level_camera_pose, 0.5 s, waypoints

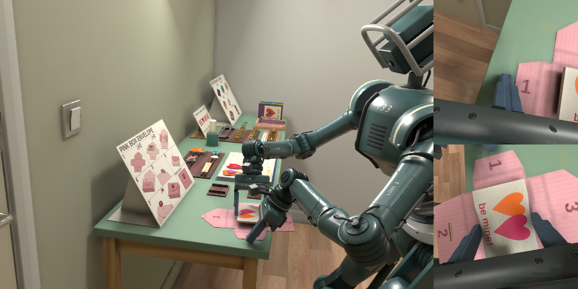R 132 576 1173, -2 87 -50, -100 1 7, 81. L 121 581 1022, -51 86 1, 7 3 100, 0. Base. Camera 597, 1 29 96, 100 -4 0
R533644543498587450400501507081 L530645506449586501507503600000 B500500500

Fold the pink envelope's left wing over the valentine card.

R533647543498586450400501507086 L530647506449586501507503600000
